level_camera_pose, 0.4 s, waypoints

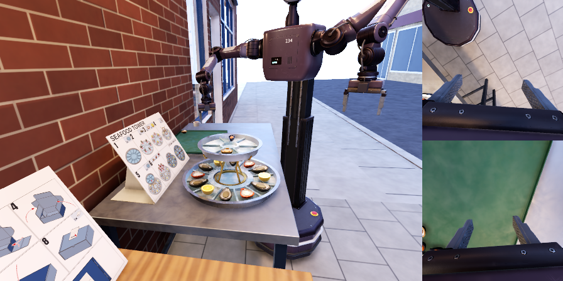R -41 345 1400, 0 100 0, 100 0 10, 72. L 610 204 886, 0 100 0, 69 0 -72, 110. Base. Camera 482, -2 33 95, 100 5 0
R490586600500600500600500510072 L653551472500600500569500428110 B500500500

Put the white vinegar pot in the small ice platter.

R481592635500600500598500518072
